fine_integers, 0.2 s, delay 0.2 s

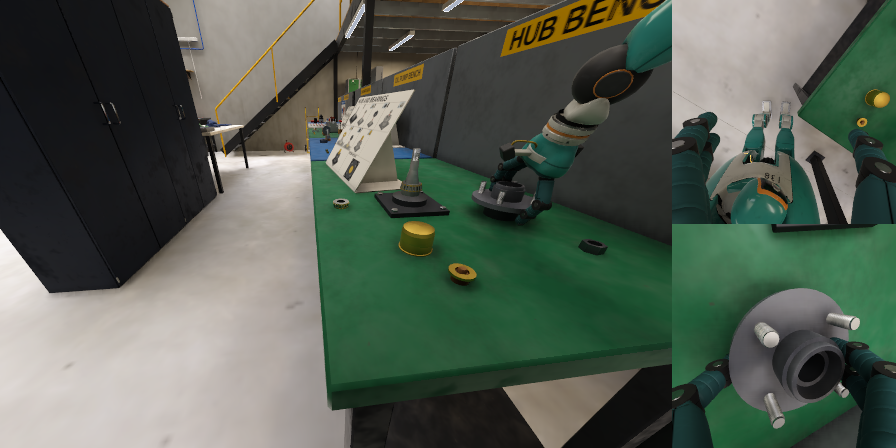R 294 -641 42, 29 -25 -92, 70 -60 38, 84, tips 0 -51 145, 12 50 146, -12 50 146. L 366 -66 320, 0 0 -100, 0 -100 0, 126, tips 0 75 145, 12 -74 147, -12 -74 147. Camera 179 -58 217, 69 -56 -45, -63 -78 0
29419,-64088,4159,25236,11566,2340,8388,0,-5082,14522,1152,5017,14647,-1151,5017,14648,36587,-6552,32044,-31415,-9,-35,12610,0,7515,14544,1152,-7409,14653,-1151,-7409,14653

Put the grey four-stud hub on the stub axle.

29643,-63999,5736,25267,11581,2315,6943,0,-2361,14254,1152,2640,14457,-1151,2639,14462,36598,-6525,32035,-31417,-25,-33,12610,0,7516,14543,1151,-7410,14652,-1152,-7410,14652
